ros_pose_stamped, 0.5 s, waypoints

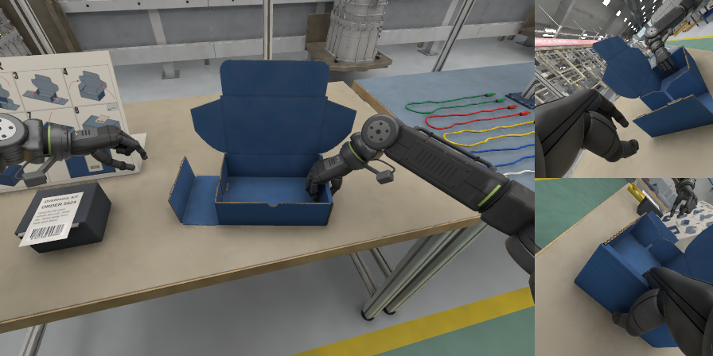R 529 -123 16, 0 -1 -100, 0 100 -1, 5, tips 13 31 103, 18 48 105, 3 48 105, -10 49 101, -23 49 92. L 541 288 116, 24 -41 -88, -44 76 -48, 12, tips 13 -22 104, 12 -56 105, 6 -37 62, -8 -33 56, -18 -33 50. Base. Head 0 45. Camera 133 9 473, 71 0 -71, 0 -100 1
right_pose: {position: {x: 0.5292, y: -0.1228, z: 0.0161}, orientation: {x: -0.002, y: 1.000, z: -0.004, w: 0.000}}
right_gripper: {position: 0.0046}
right_thumb: {thumb_x: 0.0132, thumb_y: 0.0309, thumb_z: 0.1026}
right_index: {index_x: 0.0176, index_y: 0.0477, index_z: 0.1050}
right_middle: {middle_x: 0.0035, middle_y: 0.0485, middle_z: 0.1052}
right_ring: {ring_x: -0.0103, ring_y: 0.0493, ring_z: 0.1013}
right_little: {little_x: -0.0229, little_y: 0.0488, little_z: 0.0918}
left_pose: {position: {x: 0.5411, y: 0.2880, z: 0.1163}, orientation: {x: -0.250, y: 0.936, z: -0.237, w: 0.066}}
left_gripper: {position: 0.0118}
left_thumb: {thumb_x: 0.0125, thumb_y: -0.0222, thumb_z: 0.1040}
left_index: {index_x: 0.0123, index_y: -0.0565, index_z: 0.1053}
left_middle: {middle_x: 0.0057, middle_y: -0.0367, middle_z: 0.0618}
left_ring: {ring_x: -0.0084, ring_y: -0.0334, ring_z: 0.0556}
left_little: {little_x: -0.0182, little_y: -0.0334, little_z: 0.0496}
base: {forward: 0.0000, left: 0.0000, turn_left: 0.000}
head: {pan: 0.002, tilt: 0.781}

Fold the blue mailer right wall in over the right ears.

right_pose: {position: {x: 0.5295, y: -0.1307, z: 0.0097}, orientation: {x: 0.005, y: 1.000, z: -0.004, w: -0.001}}
right_gripper: {position: 0.0000}
right_thumb: {thumb_x: 0.0139, thumb_y: 0.0425, thumb_z: 0.0985}
right_index: {index_x: 0.0170, index_y: 0.0377, index_z: 0.1011}
right_middle: {middle_x: 0.0036, middle_y: 0.0450, middle_z: 0.1041}
right_ring: {ring_x: -0.0102, ring_y: 0.0485, ring_z: 0.1012}
right_little: {little_x: -0.0229, little_y: 0.0483, little_z: 0.0918}
left_pose: {position: {x: 0.5416, y: 0.2806, z: 0.1183}, orientation: {x: -0.250, y: 0.937, z: -0.235, w: 0.067}}
left_gripper: {position: 0.0119}
left_thumb: {thumb_x: 0.0125, thumb_y: -0.0224, thumb_z: 0.1038}
left_index: {index_x: 0.0122, index_y: -0.0562, index_z: 0.1053}
left_middle: {middle_x: 0.0056, middle_y: -0.0368, middle_z: 0.0620}
left_ring: {ring_x: -0.0084, ring_y: -0.0341, ring_z: 0.0550}
left_little: {little_x: -0.0180, little_y: -0.0334, little_z: 0.0497}
base: {forward: -0.0020, left: -0.1001, turn_left: 0.001}
head: {pan: 0.009, tilt: 0.781}
